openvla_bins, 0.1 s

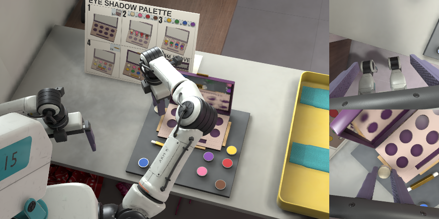R -19 -7 1624, 6 56 83, 39 75 -54, 33. L -291 126 1475, 7 56 82, 99 -16 3, 128. Base. Camera 1404, -7 -56 -82

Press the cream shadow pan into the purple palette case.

134 126 128 126 115 108 0 128 128 128 128 128 128 255 128 128 128
